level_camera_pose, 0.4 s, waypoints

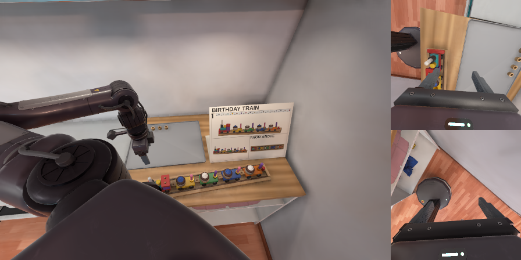R 409 449 -166, 0 100 0, 74 0 -67, 110. L -204 535 351, 0 100 0, -17 0 98, 80. Base. Head 42 48. Camera 721, 0 74 67, 100 0 0
R602612208500600500574500433110 L449634338500600500483500598080 B500500500 E500500

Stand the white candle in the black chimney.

done
